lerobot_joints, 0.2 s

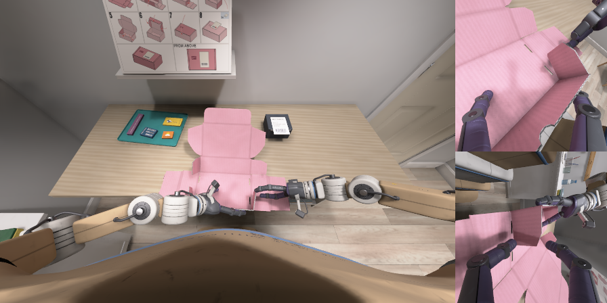R joints 37 56 -88 102 -14 21 30, 273 -127 910, 8 90 -43, 0 43 90, 49, tips 0 -33 146, 0 33 147. L joints 17 28 -69 114 -22 -48 153, 255 -3 877, 31 -60 -74, -67 -69 28, 126, tips 0 74 146, 0 -74 146. Torso joints 615. Base. Head 0 56. Camera 84 -2 1472, 56 0 -83, 0 -100 0
{"right_j1.pos": 37.2, "right_j2.pos": 56.3, "right_j3.pos": -87.6, "right_j4.pos": 101.6, "right_j5.pos": -14.2, "right_j6.pos": 21.0, "right_j7.pos": 29.9, "right_grip.pos": 39, "right_thumb_x.pos": 0.0, "right_thumb_y.pos": -33.0, "right_thumb_z.pos": 146.3, "right_index_x.pos": 0.0, "right_index_y.pos": 32.7, "right_index_z.pos": 146.6, "left_j1.pos": 16.6, "left_j2.pos": 27.9, "left_j3.pos": -68.9, "left_j4.pos": 114.5, "left_j5.pos": -21.5, "left_j6.pos": -48.4, "left_j7.pos": 152.8, "left_grip.pos": 100, "left_thumb_x.pos": 0.0, "left_thumb_y.pos": 74.3, "left_thumb_z.pos": 146.1, "left_index_x.pos": 0.0, "left_index_y.pos": -74.2, "left_index_z.pos": 146.4, "t1.pos": 614.9, "forward.pos": 0.0, "left.pos": 0.0, "turn_left.pos": 0.0, "pan.pos": 0.1, "tilt.pos": 56.0}

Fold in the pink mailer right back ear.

{"right_j1.pos": 40.2, "right_j2.pos": 58.9, "right_j3.pos": -88.7, "right_j4.pos": 96.5, "right_j5.pos": -12.0, "right_j6.pos": 26.6, "right_j7.pos": 27.0, "right_grip.pos": 40, "right_thumb_x.pos": 0.0, "right_thumb_y.pos": -34.1, "right_thumb_z.pos": 146.2, "right_index_x.pos": 0.0, "right_index_y.pos": 32.8, "right_index_z.pos": 146.6, "left_j1.pos": 16.3, "left_j2.pos": 28.3, "left_j3.pos": -68.1, "left_j4.pos": 112.7, "left_j5.pos": -23.3, "left_j6.pos": -45.7, "left_j7.pos": 155.5, "left_grip.pos": 100, "left_thumb_x.pos": 0.0, "left_thumb_y.pos": 73.7, "left_thumb_z.pos": 145.9, "left_index_x.pos": 0.0, "left_index_y.pos": -74.6, "left_index_z.pos": 146.3, "t1.pos": 615.0, "forward.pos": 0.0, "left.pos": 0.0, "turn_left.pos": 0.0, "pan.pos": 0.2, "tilt.pos": 56.0}
